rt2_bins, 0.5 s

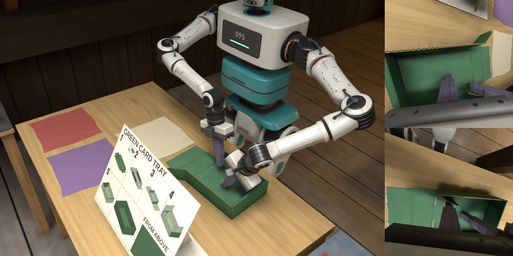R 373 170 44, 4 25 -97, -6 97 25, 0. L 418 247 16, 3 -50 -86, 4 -86 50, 0. Base. Camera 1053 871 920, -50 -64 -59, -79 62 0

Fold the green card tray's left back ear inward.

0 141 109 138 124 132 136 255 128 128 128 128 128 128 255 128 128 128
